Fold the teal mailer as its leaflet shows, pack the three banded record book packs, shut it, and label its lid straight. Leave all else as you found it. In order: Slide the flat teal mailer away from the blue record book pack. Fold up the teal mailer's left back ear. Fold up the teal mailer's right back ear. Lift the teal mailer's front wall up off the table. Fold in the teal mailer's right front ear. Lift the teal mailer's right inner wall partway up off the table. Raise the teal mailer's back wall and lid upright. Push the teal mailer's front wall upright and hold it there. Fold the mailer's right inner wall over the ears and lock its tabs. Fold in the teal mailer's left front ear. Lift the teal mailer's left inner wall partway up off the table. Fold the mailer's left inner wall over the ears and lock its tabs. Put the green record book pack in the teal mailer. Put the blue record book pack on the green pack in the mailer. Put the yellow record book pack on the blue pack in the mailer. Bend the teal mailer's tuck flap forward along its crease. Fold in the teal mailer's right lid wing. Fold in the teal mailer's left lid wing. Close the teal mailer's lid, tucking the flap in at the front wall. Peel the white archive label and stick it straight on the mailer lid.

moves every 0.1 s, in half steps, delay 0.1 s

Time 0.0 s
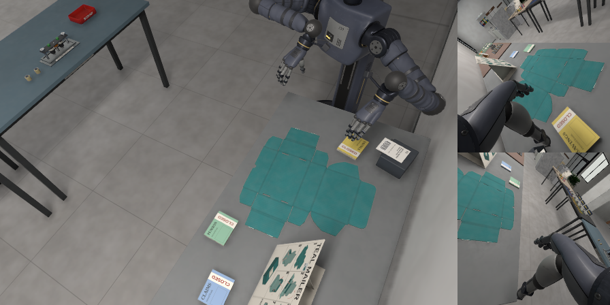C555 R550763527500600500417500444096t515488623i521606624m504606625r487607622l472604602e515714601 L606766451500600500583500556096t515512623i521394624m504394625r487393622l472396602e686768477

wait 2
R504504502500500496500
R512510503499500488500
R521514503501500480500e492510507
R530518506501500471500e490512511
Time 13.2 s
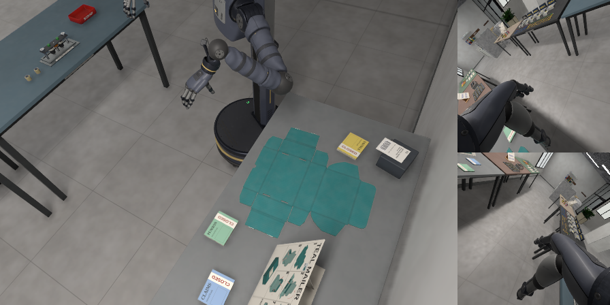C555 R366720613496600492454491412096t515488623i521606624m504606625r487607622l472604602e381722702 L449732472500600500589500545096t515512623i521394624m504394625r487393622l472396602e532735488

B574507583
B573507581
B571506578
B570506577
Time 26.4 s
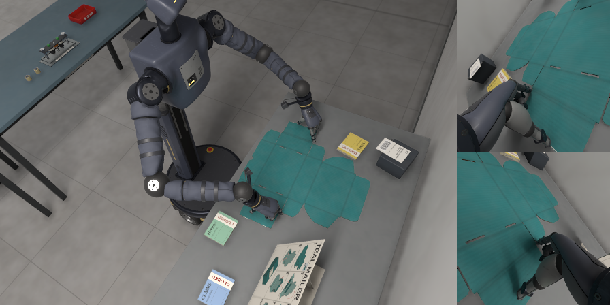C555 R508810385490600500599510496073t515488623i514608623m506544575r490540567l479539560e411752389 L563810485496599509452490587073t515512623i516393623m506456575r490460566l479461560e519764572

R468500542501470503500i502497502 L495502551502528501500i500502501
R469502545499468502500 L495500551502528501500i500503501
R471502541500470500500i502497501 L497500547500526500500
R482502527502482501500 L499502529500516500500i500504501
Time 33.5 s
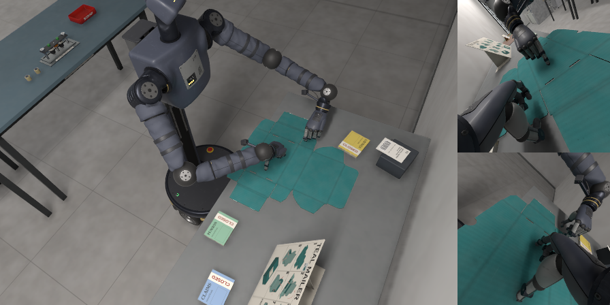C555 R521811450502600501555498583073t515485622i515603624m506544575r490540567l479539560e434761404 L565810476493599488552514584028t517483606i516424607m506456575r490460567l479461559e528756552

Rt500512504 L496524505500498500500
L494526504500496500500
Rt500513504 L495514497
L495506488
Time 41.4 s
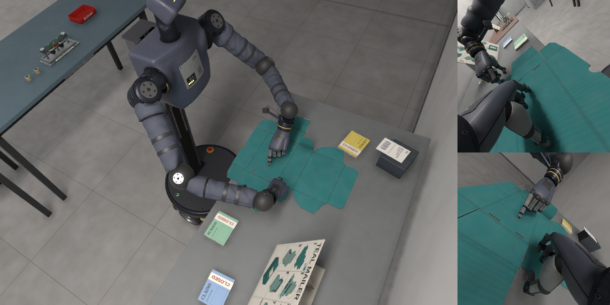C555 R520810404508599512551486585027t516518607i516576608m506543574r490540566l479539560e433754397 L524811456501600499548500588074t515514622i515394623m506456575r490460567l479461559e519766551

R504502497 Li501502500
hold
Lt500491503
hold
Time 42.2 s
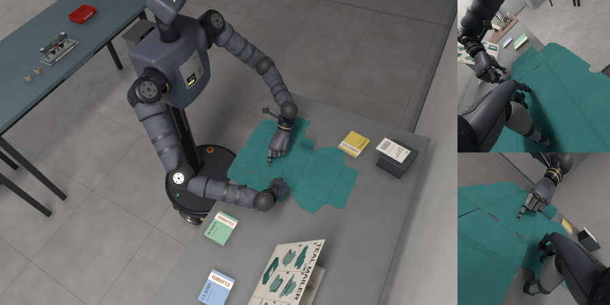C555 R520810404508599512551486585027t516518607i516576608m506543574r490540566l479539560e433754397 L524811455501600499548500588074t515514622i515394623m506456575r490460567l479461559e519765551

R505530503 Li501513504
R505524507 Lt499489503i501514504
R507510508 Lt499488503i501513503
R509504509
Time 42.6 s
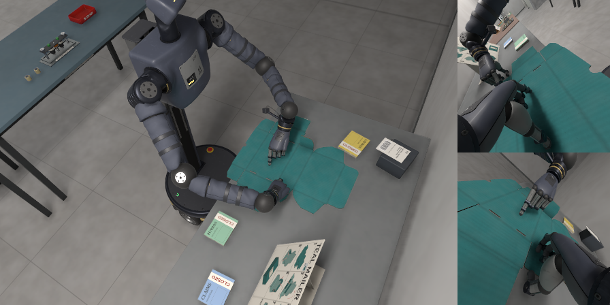C555 R520814405508599512551486585027t516518607i516576608m506543574r490540566l479539560e434755399 L524811455500600499548501588073t515514622i515396624m506456575r490460567l479461559e519766551

R509504509502500501500
Lt500486504
R507504508t500501499
R505496507503500499500t500502499
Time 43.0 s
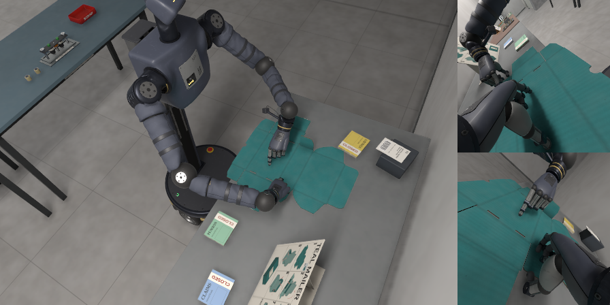C555 R521814406507599512552486585028t516516607i516576608m506543574r490540566l479539560e435755399 L523811455500600498548501588074t515515622i515396624m506456575r490460567l479461559e519766552

R505484507506500496500e495496493
R507476508509498495500t501503499e495492491
R509474509509498495500
R510474512509500495500t501504498 Lt499485504
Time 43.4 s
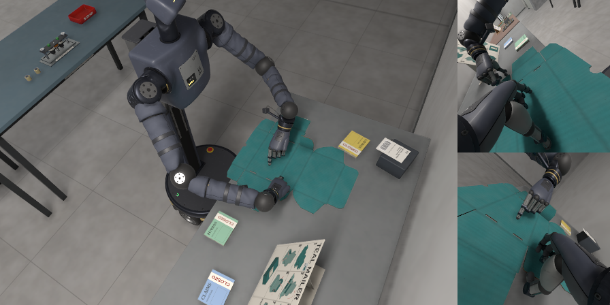C555 R521810406509598515551482584029t516516607i516576608m506543574r490540566l479539560e434754398 L523811455500600498548501588073t515515622i515396624m506456575r490460567l479461559e519766552

R511476514509500495500
R512478517508498497500 Lt499484504
R513478520509498495500t500504498
R518474527512500493500 Lt500483504
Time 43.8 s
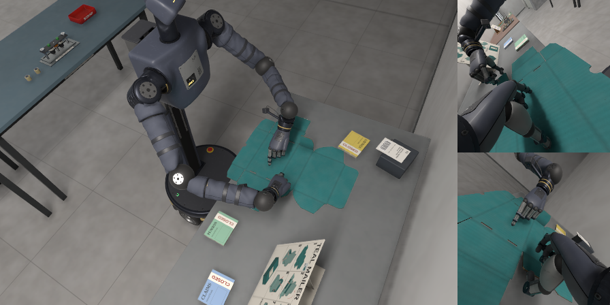C555 R522804407512597520550476583028t517517607i516576608m506543574r490540566l479539560e433754397 L523811455500600499548501588073t515514622i515396624m506456575r490460567l479461559e519766552

R523472536515500492500
R527476544517500493500
R530484548517498493500 Li502513503
R532496549514498494500t500499500 Lt500484504
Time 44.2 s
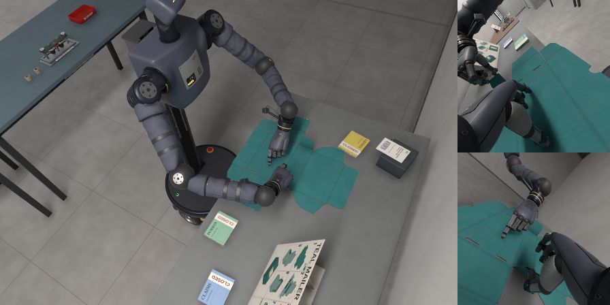C555 R526797414518594529549465580023t516521605i516576608m506543574r490540566l479539560e433754398 L524811455500600499548501588073t515513623i515396624m506456575r490460567l479461559e519766552

R533504547509500495500t500498501 Lt500485504
R531516546499500502500t500496502
R530524544493500505500t500495502 Lt500486503
R531526542488500507500t501496501
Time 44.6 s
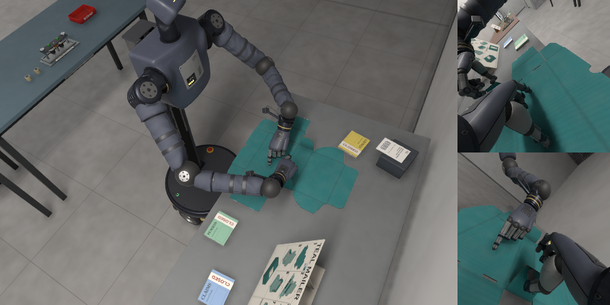C555 R532797425519593532547463580026t516519606i516576608m506543574r490540566l479539560e438757402 L524811455500600499548501588072t515513623i516396624m506456575r490460567l479461559e519766552

R527532536484500510500
R525538526478500514500 Lt499485504
R523542516474502516500 Lt499486503
R520546514481502511500e531490515 Lt499487503i501513503
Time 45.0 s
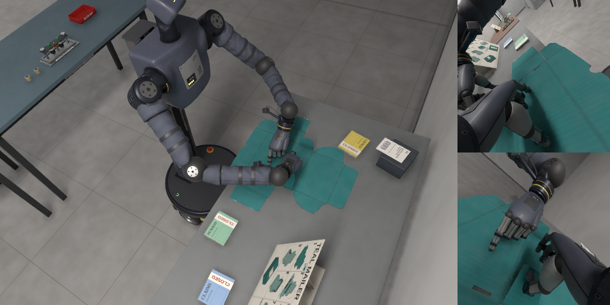C555 R537804431511598518550479584028t517516607i516576608m506543574r490540566l479539560e444756406 L524811455500600499548501588073t515514623i516396624m506456575r490460567l479461559e519766552

R515546514491500505500t499500500
R509532509 Lt499488503
Lt499489503
Rt499501500 Li501513503
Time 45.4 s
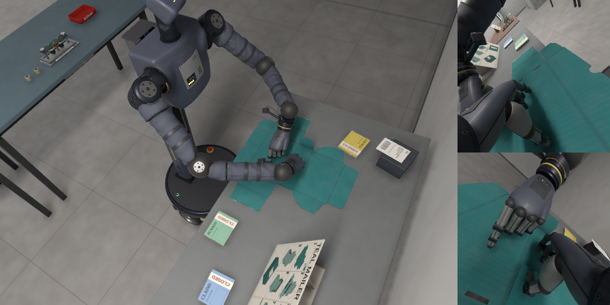C555 R539811434507599512551486585028t517517607i516576608m506543574r490540566l479539560e449755409 L524811455500600499548501588073t515514622i515396624m506456575r490460567l479461559e519766552

Lt499490502
Lt499491502
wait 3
Lt499491502
Lt499492502
R501492494
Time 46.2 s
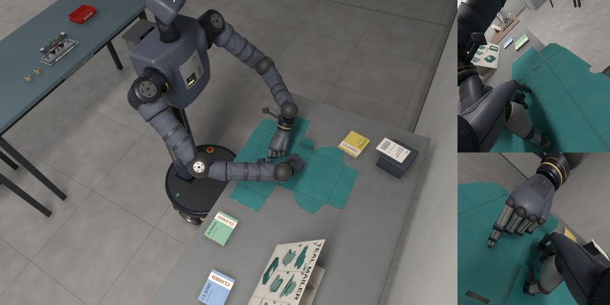C555 R539811434508599512551486585027t516517607i516576608m506543574r490540566l479539560e449755409 L524811455500600499548501588073t515514622i515396624m506456575r490460567l479461559e519766552

R496470485
R486450464t500500499
R469442440
R457442432502502501500 Lt499493501
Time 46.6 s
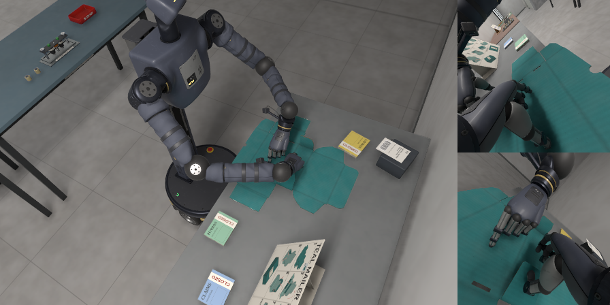C555 R537803429508599512551486585027t516518606i516576608m506543574r490540566l479539560e447753405 L524811455500600499548501588073t515514622i515396624m506456575r490460567l479461559e519766552

R452442439503504499500t500499500 Lt498493501
R450452465504514497500
R448472506507526495500e407508463
R446484534509532491500
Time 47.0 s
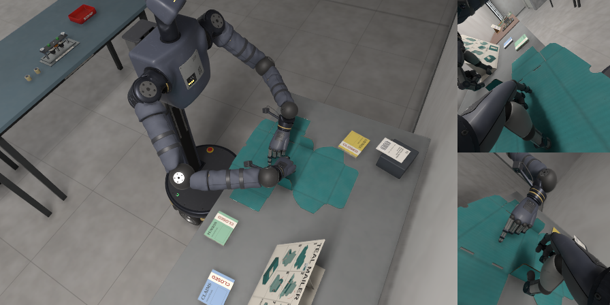C555 R526792419511599512557484580027t516517606i516576608m506543574r490540566l479539560e434751395 L524811455500600499548501588073t515514622i516396624m506456575r490460567l479461559e519766552

R446488543510534489500
R448490543510536489500
R449494544512536490500
R448500543512534490500
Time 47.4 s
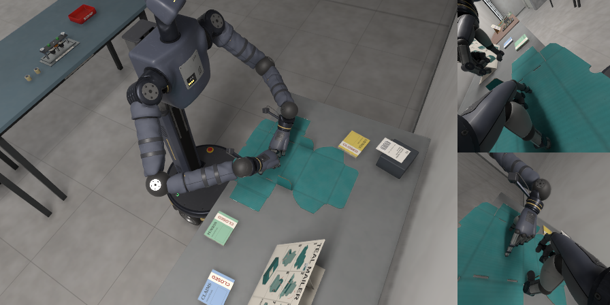C555 R514789428522596514574473561027t516517606i516576608m506543574r490540566l479539560e412754391 L524811455500600499548501588073t515514622i515396624m506456575r490460567l479461559e519766552

R448506543510534489500
R447516545510534489500
R449526546510534489500
R449534544510536489500 Li500513503
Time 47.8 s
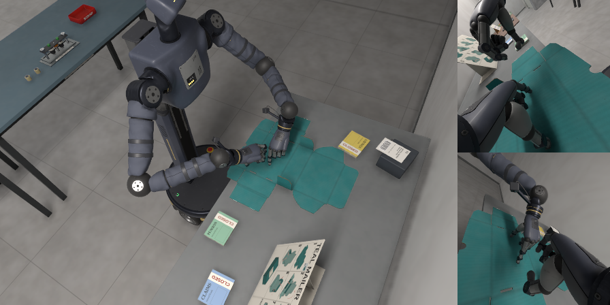C555 R502790438534593514585463538027t516517606i516576608m506543574r490540566l479539560e393756393 L524811455500600499548501588073t515514622i515396624m506456575r490460567l479461559e519766552

R449542544510536489500
R449550544509536491500
R449556544509536491500 Li501513503
R448558543509536491500
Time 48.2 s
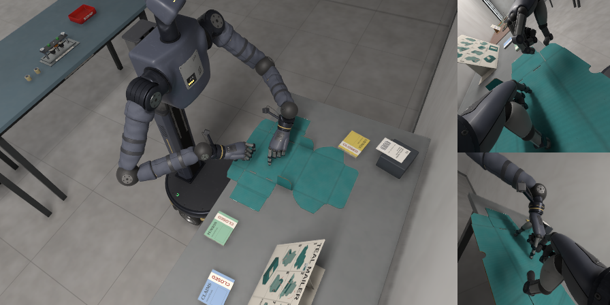C555 R491799448545589511588454512027t516517606i516576608m506543574r490540566l479539560e374769412 L524811455500600499548501588073t515514622i515396624m506456575r490460567l479461559e519766552

R448558543507536490500
R458546535505528494500
R480524517
R497508501
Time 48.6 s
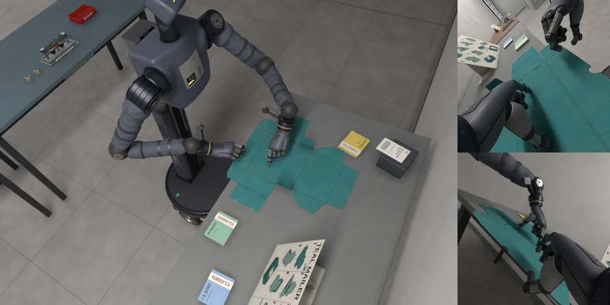C555 R481808456552585505585448490027t516517606i516576608m506543574r490540566l479539560e357774448 L523811455500600499548501588073t514514622i515396624m506456575r490460567l479461559e519766551

hold
hold
hold
hold
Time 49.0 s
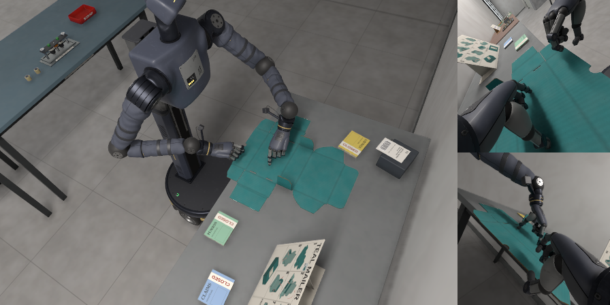C555 R481809456552585504585448490027t516517606i516576608m506543574r490540566l479539560e356774450 L524811455500600499548501588073t515514622i515396624m506456575r490460567l479461559e519766552

Lt499493501
R504508497
R504524497500502500500
R509534495
R519530489
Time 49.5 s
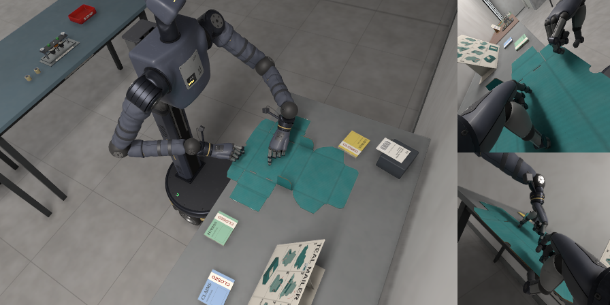C555 R481812455552585504585448489027t516517606i516576608m506543574r490540566l479539560e356774451 L524811455500600499548501588072t515514622i515396624m506456575r490460567l479461559e519766551

R528520483
R533510478
R533498478
R522472486
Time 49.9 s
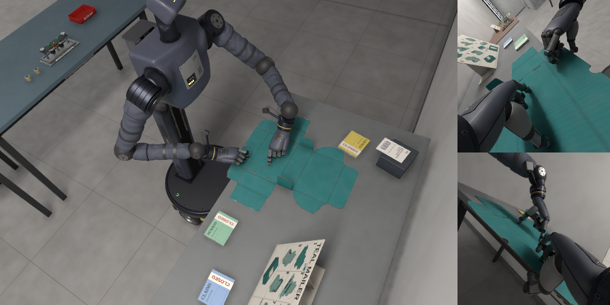C555 R487815452552585504585448489027t516517606i516576608m506543574r490540566l479539560e361777449 L524811455500600499548501588072t515514622i515396624m506456575r490460567l479461559e519766551

R515454492501500503500
R519446489500500504500t500501500
R528448485502500510500
R536456480504500520500
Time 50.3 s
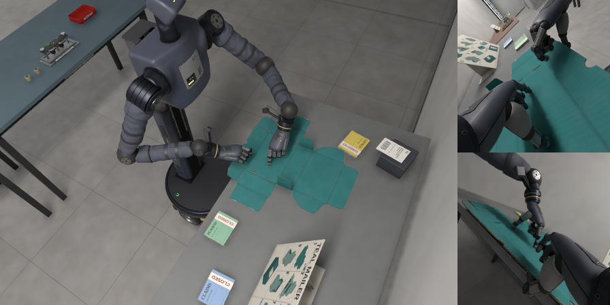C555 R490806450550586504586451489029t517516608i516576608m506543574r490540566l479539560e365779444 L524811455500600499548501588072t515514622i515396624m506456575r490460567l479461559e519766551

R543468476504500529500t499503498
R546480474504500533500
R549490473504500533500t499503498 Lt500494501
R552500470505498531500
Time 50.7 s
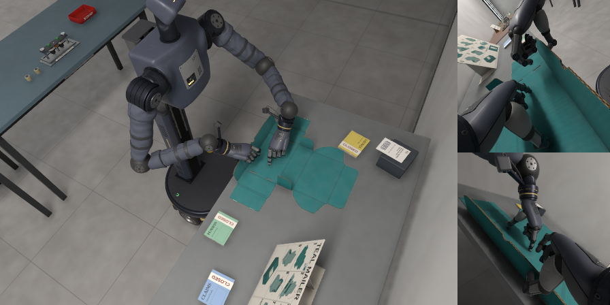C555 R497801446531595507594469488028t517517607i516576608m506543574r490540566l479539560e380783435 L524811455500600499548501588072t515514622i515396624m506456575r490460567l479461559e519766551

R556508467505498527500t498503498 Li502513503
R556516467503500517500
R547520472500500509500
R528516483
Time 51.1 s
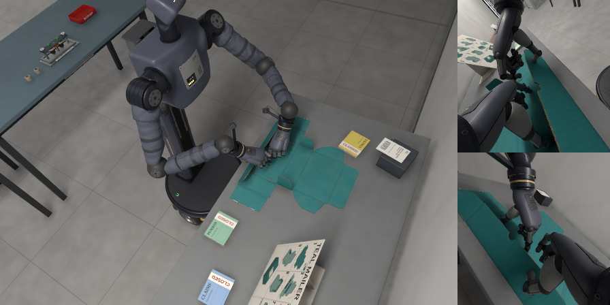C555 R507803440516598509598485488026t517518606i516576608m506543574r490540566l479539560e399784428 L524811455500600499548501588072t515513622i515396624m506456575r490460567l479461559e519766551

hold
hold
R473488514500500491500
R442472532498500481500
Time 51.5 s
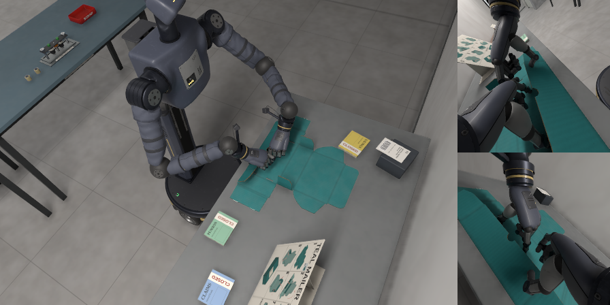C555 R508803439516598509598485488026t516519606i516576608m506543574r490540566l479539560e402784427 L524811455500600499548501588072t515513622i515396624m506456575r490460567l479461559e519766551

R432480540495500473500t499499500
R435492537495498469500t498495503i499504503
R440478537496486476500t499492507i499507507
R443454535495476488500t500495503i499503502
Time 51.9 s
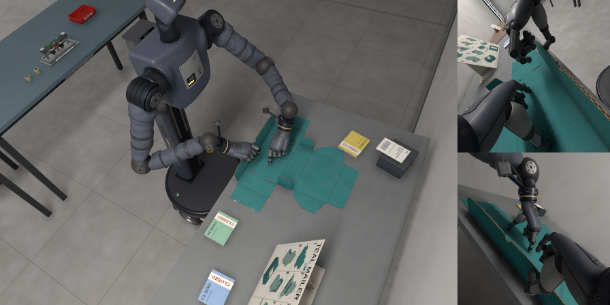C555 R494799447535593507593466490029t514517607i515579610m506543574r490540566l479539560e381782433 L524811455500600499548501588072t515513622i515396624m506456575r490460567l479461559e519766551

R456442527493468501500t501494508i500508511
R467442522494466508500t501496507i500505507
R485450513493464510500t501492511i501507510
R498462504493464510500t500493507i500502503
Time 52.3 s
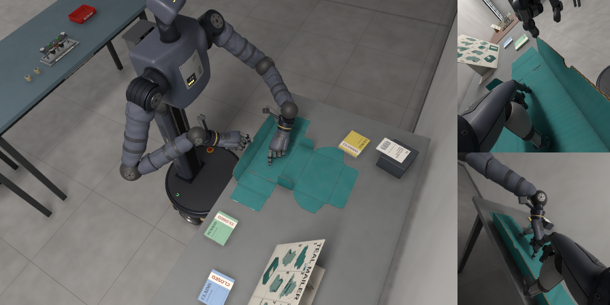C555 R485786454533594510593466514041t515509617i515587621m506543574r490540566l479539560e374775421 L524811455500600499548501588072t515513622i515396624m506456575r490460567l479461559e519766551

R499470497493464510500t502490505i500509503
R491472496493464510500t500497503i500503502
R479482498493464510500t500492501i500508501
R470496499493466510500t501489499i501510498
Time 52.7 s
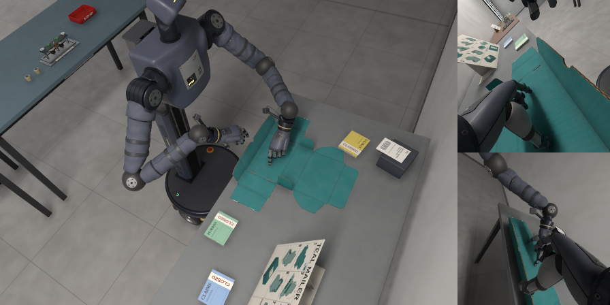C555 R482779454524596511588474541054t516500625i515595626m506543574r490540566l479539560e383766404 L524811455500600499548501588072t515513622i515396624m506456575r490460567l479461559e519766551

R471516495493466510500t499489498i500509498e498464468
R481534489493464510500e500472478
R498554477495464511500i500502500e511484483
R515568465493466510500
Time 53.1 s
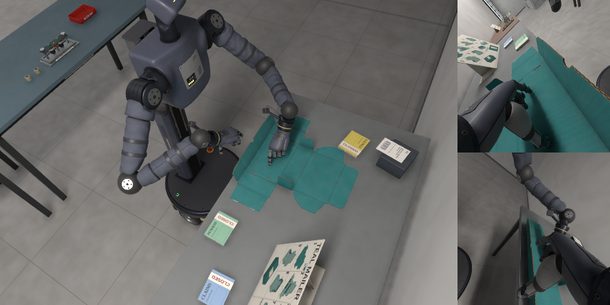C555 R476784452514598510575483564071t515489623i515605624m506543574r490540566l479539560e383758397 L524811455500600499548501588072t515513622i515396624m506456575r490460567l479461559e519766551

R521576461493466510500 Li501512503
R522570464494468508500
R513544478496480505500
R506516492499492502500
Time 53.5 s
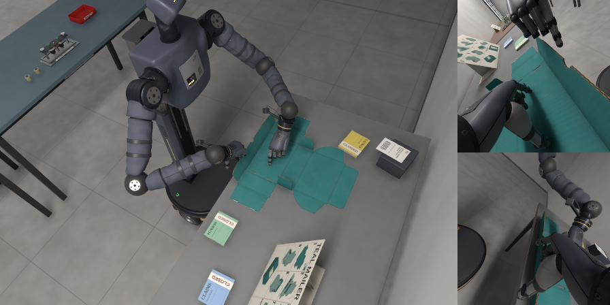C555 R479799445506600508559490580071t515488623i515606624m506543574r490540566l479539560e390758395 L524811455500600499548501588072t515513622i515396624m506456575r490460567l479461559e519766551

hold
hold
hold
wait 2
R506500496499498502500
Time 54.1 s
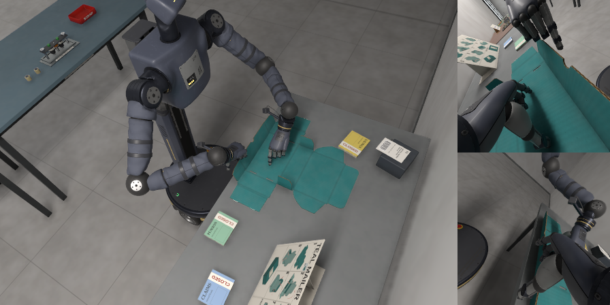C555 R479799445505600508558491581071t515488623i515606624m506543574r490540566l479539560e391759395 L524811455500600499548501588072t515513622i515396624m506456575r490460567l479461559e519766551

R525500481499488502500
R547500467500476500500
R548500470500468500500
R537500478500466500500
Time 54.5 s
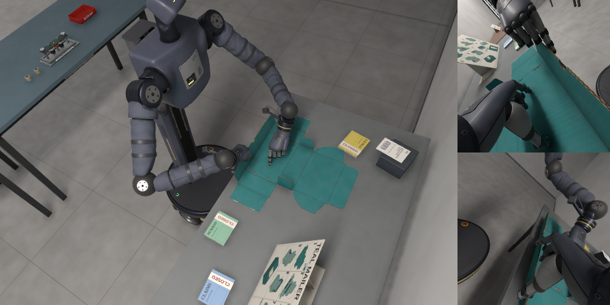C555 R485799440504600508547491588072t515488623i516606624m506543574r490540566l479539560e397759395 L524811455500600499548501588072t515513622i515396624m506456575r490460567l479461559e519766551

R531502486500464500500 Li502512503
R529502490500464500500
R530500497500464500500
R530502501500464500500
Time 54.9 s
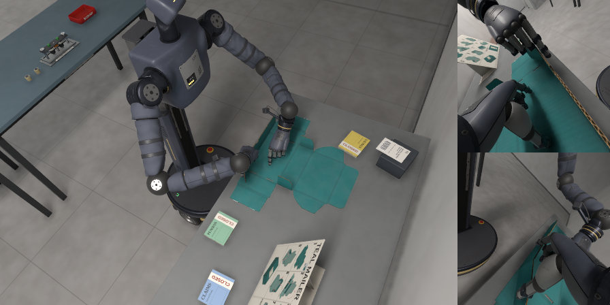C555 R491799438502600508522491597072t516488623i515606624m506543574r490540566l479539560e410760395 L524811455500600499548501588072t515513622i515396624m506456575r490460567l479461559e519766551

R534502512500462500500
R538502523499466502500
R542502538499476502500
R542502551t498500499
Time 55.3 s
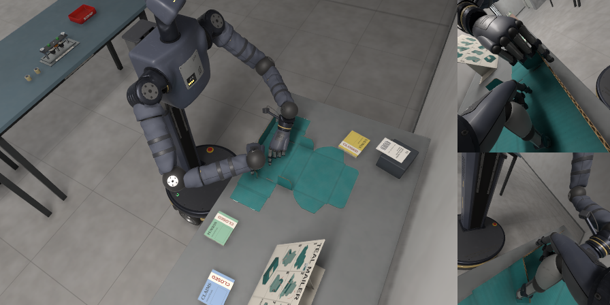C555 R498799442500600508497492600072t516488623i516606624m506543574r490540566l479539560e425760398 L524811455500600499548501588072t515513622i515396624m506456575r490460567l479461559e519766551

R535502560500510500500
R527502560500524500500t498502500
R515502552500532500500t499505501
R508502542500536500500t500506502i499500500
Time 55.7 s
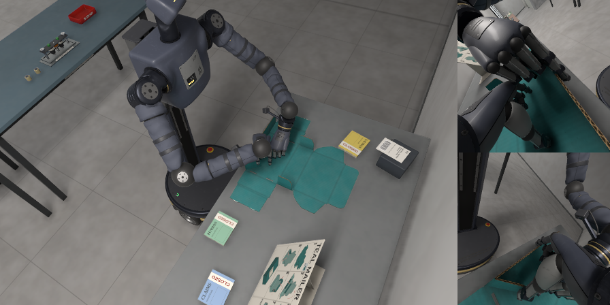C555 R504799455500600508506492600072t514487622i516606624m506543574r490540566l479539560e433762404 L524811455500600499548501588072t515513622i515396624m506456575r490460567l479461559e519766551

R504502533501538498500
R502502528503534499500
R501502516502522501500
Rt501501500i499500500 Li501512503
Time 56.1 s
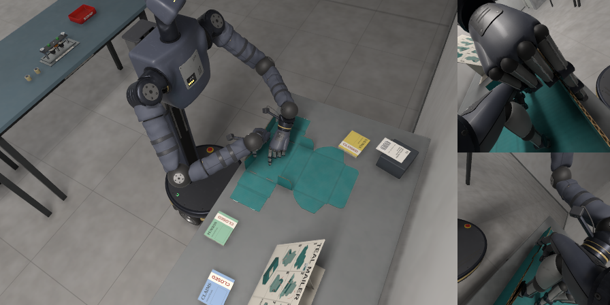C555 R505799462503600508530491595067t514492623i516605624m506543574r490540566l479539560e428766406 L524811455500600499548501588072t515513622i515396624m506456575r490460567l479461559e519766551

Ri498501500
hold
Rt502501500
Rt503500500
Rt503500500
hold
Rt503500500i498502499
Rt504500500
hold
R504500497500500500500
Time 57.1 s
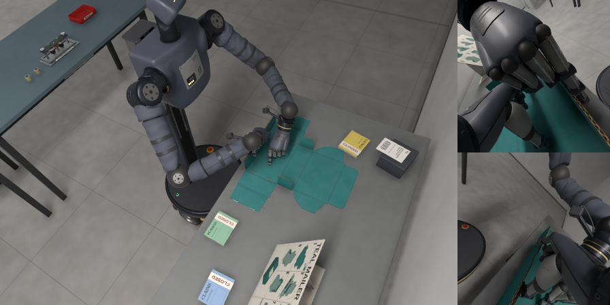C555 R505799462503600508531491595068t514491623i515606624m506543574r490540566l479539560e427766406 L524811455500600499548501588072t515513622i515397624m506456575r490460567l479461559e519766551

R504500487500488500500t504500500
R504500473500474500500
R504502464500466500500
R500502455499464502500
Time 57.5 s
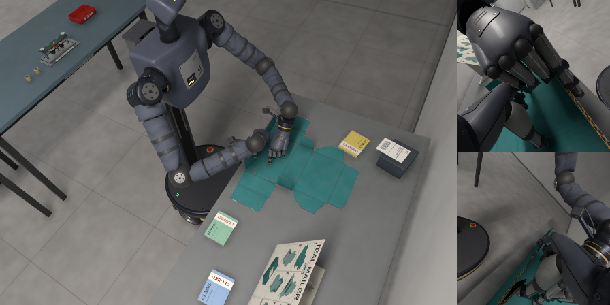C555 R505799459502600508518491598069t517492623i514607623m506543574r490540566l479539560e429765405 L524811455500600499548501588072t515513622i515396624m506456575r490460567l479461559e519766551

R489502441501466503500i500499501
R476500426502470501500t499498501i500498501
R470474430500484500500t497497501
R471444441499498502500t497504501i500492502
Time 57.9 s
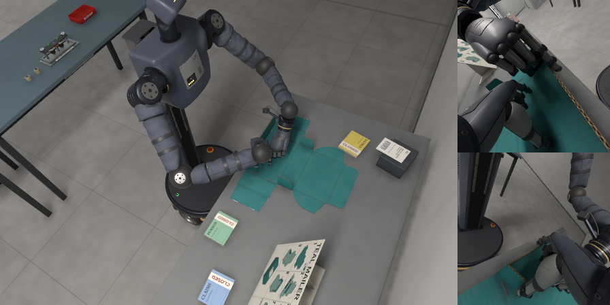C555 R501798446500600509495491599071t517489623i514607623m506543574r490540566l479539560e431760402 L524811455500600499548501588072t515513622i515396624m506456575r490460567l479461559e519766551

R472438435500512500500t499515500i501498501
R471452419502522501500t500514501i501501500
R468468406504526502500 Lt499495502
R469476400502528501500 Li502512503
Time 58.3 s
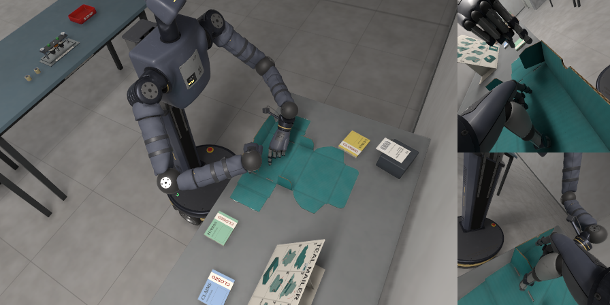C555 R494786430501600509505491599056t515503627i515605624m506543574r490540566l479539560e422755393 L524811455500600499548501588072t515513622i515397624m506456575r490460567l479461559e519766551

R469482398502530501500t500500497
R471490399502532501500t500505493
R481514411503534499500t500510485
R493542428503536499500t500510484e453492495
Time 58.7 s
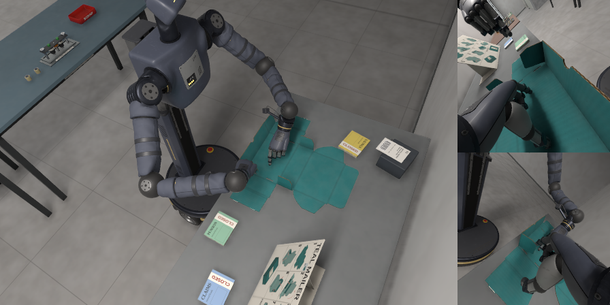C555 R487783408504599510528489595051t516508621i515605624m506543574r490540566l479539560e407749387 L524811455500600498548501588072t515514622i515398625m506456575r490460567l479461559e519766551

R507570450502538501500t500505493i500497501
R518590467502538501500t500507501i500482504m500500498r500500498l500500499
R524602478503536499500t500502497i499495501m501500500r499500500l501500500
R526602484501536498500i499493500m500500501 Lt500494501
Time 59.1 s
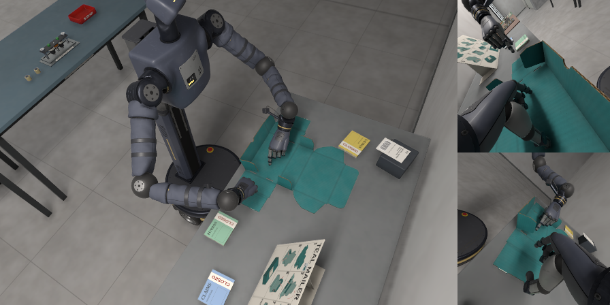C555 R489799399507599511553487584035t516519611i515594627m506544573r490540565l479539559e400751388 L524811455500600498548501588072t515514622i515398625m506456575r490460567l479461559e519766552

R518570491500524500500t500497496i500494494m500500501r500500501
R510528498500510500500t500499499i500491493
Ri501489484
R503502499498500499500t500501500i501489487
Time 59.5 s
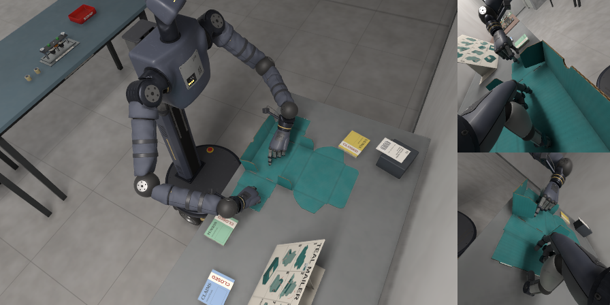C555 R492810397509599511565486575032t516517606i515585620m506543574r490540566l479539560e400756392 L524811455500600499548501588071t515513622i516397624m506456575r490460567l479461559e519766551

R503502499t501510498i501488501m500500498r500501498l500500499
Rt500499500i499504503m500500499r500501500l499500500
Rt500502500i500500497
Rt501508498i502489490m500500498r500500498l500501498
